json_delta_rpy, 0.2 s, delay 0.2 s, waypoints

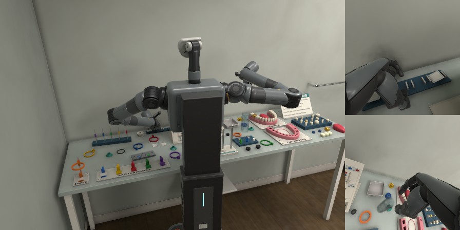R 419 -430 1182, 0 1 -100, 95 -32 0, 17, tips 17 23 124, 26 69 125, 6 44 75, -13 40 67. L 596 177 878, 8 -50 -87, -98 -20 3, 21, tips 17 -21 108, 26 -72 109, 6 -44 75, -13 -40 67. Base. Camera -1190 234 1754, 91 -8 -40, -11 -99 -4

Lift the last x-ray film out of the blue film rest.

{"right": {"position": {"x": 0.2, "y": -0.1, "z": 0.0}, "rotation": {"roll": 0.8, "pitch": 0.1, "yaw": 0.0}, "thumb": {"thumb_x": 0.2, "thumb_y": -0.5, "thumb_z": 0.0}, "index": {"index_x": 0.4, "index_y": -0.6, "index_z": 0.0}, "middle": {"middle_x": 0.0, "middle_y": 0.0, "middle_z": 0.1}, "ring": {"ring_x": -0.1, "ring_y": 0.0, "ring_z": -0.5}}, "left": {"position": {"x": 8.0, "y": -41.0, "z": -4.3}, "rotation": {"roll": -0.4, "pitch": -0.3, "yaw": -0.1}, "thumb": {"thumb_x": 0.1, "thumb_y": -0.5, "thumb_z": 0.0}, "index": {"index_x": -0.6, "index_y": -0.1, "index_z": -0.1}, "middle": {"middle_x": 0.0, "middle_y": 0.0, "middle_z": 0.1}, "ring": {"ring_x": -0.1, "ring_y": -0.1, "ring_z": -0.6}}, "base": {"forward": 0.2, "left": 0.0, "turn_left": 0.0}}
